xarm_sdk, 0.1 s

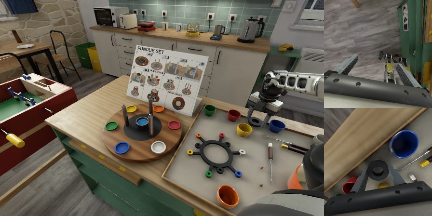R 296 -694 41, 0 0 -100, -100 -2 0, 56. L 330 329 286, 0 0 -100, 0 -100 0, 110. Base. Head -34 37. Camera 112 -49 505, 66 -45 -61, -56 -83 0
right.set_servo_cartesian([295.8, -694.4, 41.0, 179.8, -0.1, -89.1])
right.set_gripper_position(435)
left.set_servo_cartesian([330.1, 329.5, 286.0, 180.0, 0.0, 0.1])
left.set_gripper_position(850)
base.move(0.0, 0.0, 0.0)
head.move(-34.3, 37.3)

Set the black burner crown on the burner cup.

right.set_servo_cartesian([311.3, -669.9, 75.0, 179.8, 0.0, -88.6])
right.set_gripper_position(358)
left.set_servo_cartesian([329.9, 329.7, 286.0, 180.0, 0.0, 0.1])
base.move(0.0, 0.1, 0.0)
